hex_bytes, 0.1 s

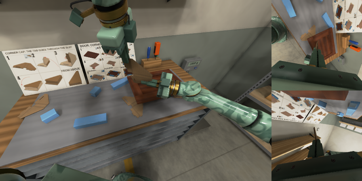R 39 278 340, -95 -1 30, -27 49 -83, 2. L -35 144 300, 11 93 35, 27 -37 89, 2. Base. Head 12 45. Camera 495, 0 71 71, 100 0 0

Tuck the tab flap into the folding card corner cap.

7FE8037FE80A7F4602FF38077AF815800800800FFF800800800800800
